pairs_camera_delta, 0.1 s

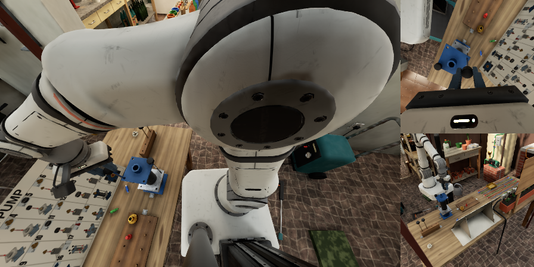R -298 118 430, 1 52 85, -90 38 -22, 25. Base. Camera 788, 0 -52 -85

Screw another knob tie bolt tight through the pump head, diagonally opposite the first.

position x=+0 y=+14 z=+22 rotation rx=+0.0 ry=-0.1 rz=+0.1 grip=-25 | base forward=+0 left=+0 turn_left=+0.0
